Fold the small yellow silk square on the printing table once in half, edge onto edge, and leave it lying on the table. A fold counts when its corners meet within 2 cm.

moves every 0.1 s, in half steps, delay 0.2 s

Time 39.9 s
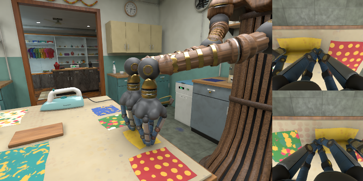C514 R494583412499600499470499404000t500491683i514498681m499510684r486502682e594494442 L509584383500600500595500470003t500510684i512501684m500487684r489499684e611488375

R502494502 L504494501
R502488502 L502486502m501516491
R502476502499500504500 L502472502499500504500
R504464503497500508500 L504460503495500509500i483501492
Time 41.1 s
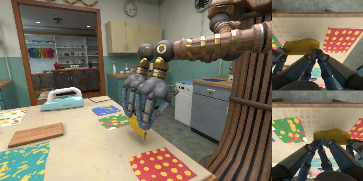C514 R489565410471594485474477406000t500491683i514498681m499510684r486502682e614495434 L505565380472595485592522468002t500508683i511499684m499486683r490498684e622484356

R461496481489500524500e497514508 L463496478489500522500
R472498485488500520500e499516510 L472498483490500517500
R483500490492502515500 L483500492492500515500
R492500497494502513500 L492500499494500513500
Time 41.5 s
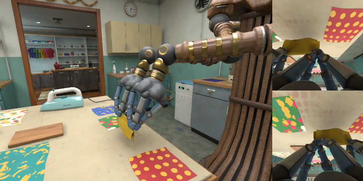C514 R479563404455586476480464409000t500491683i514498681m499510684r486502682e615498435 L495563374456587477587535466002t500508683i511499684m499486683r490498684e623484354

R498500500 L498500500
hold
R500498502500500502500 L502498502498500500500
hold
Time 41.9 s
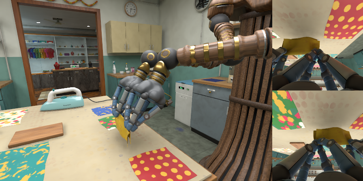C514 R477563403449582473482459410000t500491683i514498681m499510684r486502682e618502436 L493563373450582474584540464002t500508683i511499684m499486683r490498684e624486354

hold
L500498504
hold
R502500504 L502500504
